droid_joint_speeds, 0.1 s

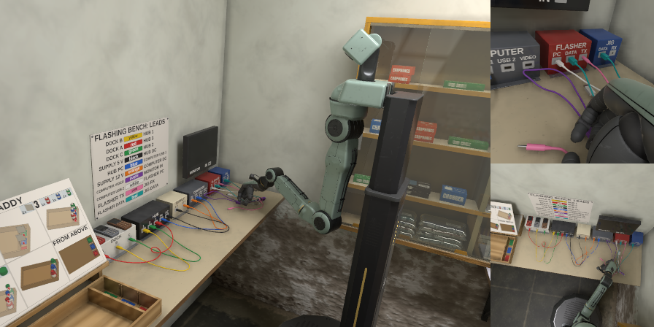R joints 18 -4 117 6 -70 32, 572 -97 33, 29 34 -89, 75 -66 0, 6, tips 22 39 129, 24 74 131, 8 52 89, -13 48 79. Torso joints 604. Base. Camera -286 1391 817, 47 -83 -31, -85 -51 7

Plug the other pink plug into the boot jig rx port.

[0.14, 0.28, -0.40, 0.64, -0.06, -0.96, 0.95, 0.000, 0.000, 0.000, 0.000, 0.000, 0.000, 0.000, 0.000, 0.000, 0.000, 0.000, 0.000, 0.000, 0.000, 0.000, 0.00]
